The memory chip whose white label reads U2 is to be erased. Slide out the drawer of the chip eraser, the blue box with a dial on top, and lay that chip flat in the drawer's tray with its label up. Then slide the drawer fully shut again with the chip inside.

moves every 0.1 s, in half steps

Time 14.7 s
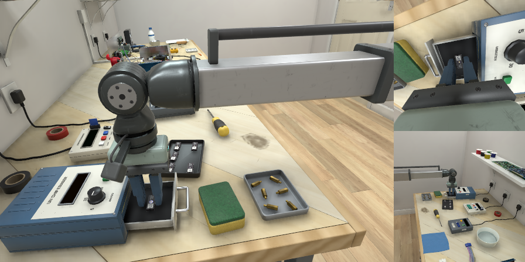C528 R477581334500600500400500496022e502524336

R526442500
R549446501
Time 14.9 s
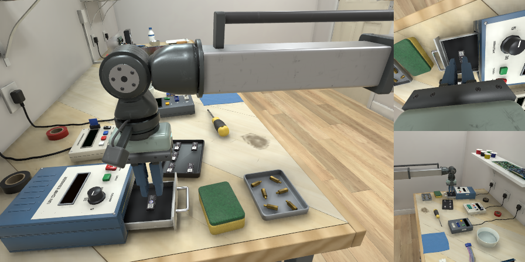C528 R479575334500600500400500496016e504519337

R573466502
R577490502
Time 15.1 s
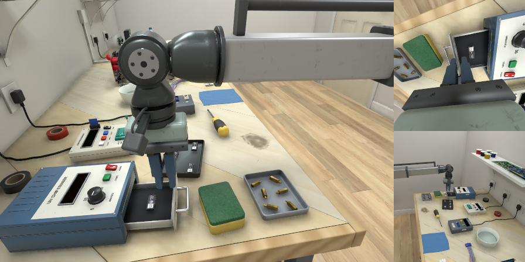C528 R488571334500600500400500496013e511515337

R561514502
R532530502
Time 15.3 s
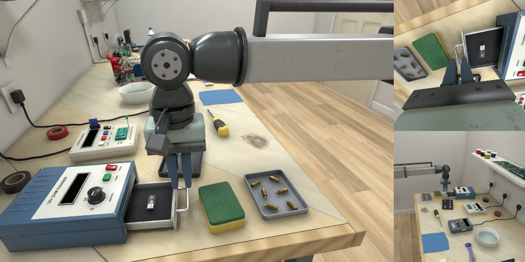C528 R493572335500600500400500496013e518516337

R512542500
R503546499
